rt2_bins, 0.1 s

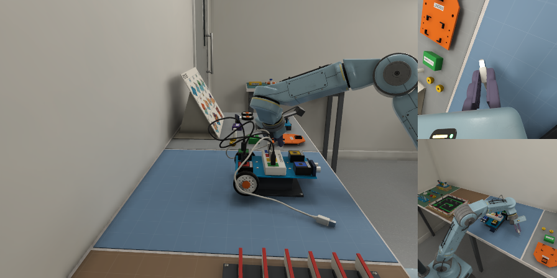R 470 -353 61, -30 -50 -81, -60 76 -26, 11. Base. Camera 609 675 376, 9 -95 -29, -100 -9 -1

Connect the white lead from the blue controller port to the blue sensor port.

0 128 135 132 126 118 117 255 128 128 128
